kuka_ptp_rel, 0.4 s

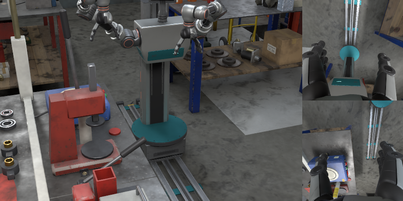R joints 163 49 -145 65 -57 115 91, 458 -487 290, 0 0 -100, 0 100 0, 126, tips 0 -75 145, 23 74 147, 0 74 147, -23 74 147. L joints 130 1 -115 54 -45 97 -44, 556 -25 185, 0 0 -100, 0 -100 0, 126, tips 0 76 145, 23 -74 147, 0 -74 147, -23 -74 147. Torso joints 508. Base. Camera 2694 -949 1074, -84 28 -46, 31 95 0

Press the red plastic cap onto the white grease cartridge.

R: PTP_REL {A1 0.27, A2 0.10, A3 0.01, A4 0.24, A5 -0.03, A6 0.07, A7 0.15}
L: PTP_REL {A1 0.18, A2 0.17, A3 0.09, A4 0.40, A5 0.00, A6 -0.10, A7 0.20}
SET_base({forward 42.9, left -0.2, turn_left -2.13})
